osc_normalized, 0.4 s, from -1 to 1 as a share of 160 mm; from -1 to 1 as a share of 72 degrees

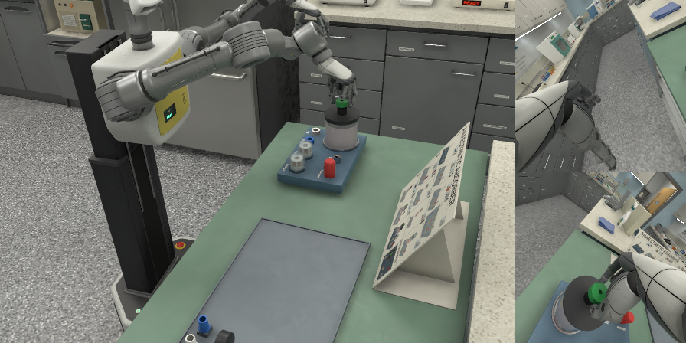R 635 182 195, -1 0 -100, 96 -27 -1, 26, tips 14 22 134, 17 80 136, 7 48 68, -11 47 60. L 443 539 275, 0 -1 -100, -93 -36 1, 104, tips 9 10 133, 25 -112 135, 7 -113 135, -11 -113 131. Base. Camera 888 -1304 954, -29 77 -56, 95 31 -7

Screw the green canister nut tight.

[-0.006, 0.001, 0.003, 0.003, 0.001, 0.625, 0.50, 0.000, 0.000, 0.000, 0.000, 0.000, 0.000, 0.000, -0.004, 0.037, 0.000, -0.013, 0.035, 0.000, 0.000, 0.000, 0.000, 0.000, 0.000, -1.00, 0.000, 0.000, 0.000, 0.000, 0.000, 0.000, 0.000, 0.000, 0.000, 0.000, 0.000, 0.000, 0.000, 0.000, 0.000]
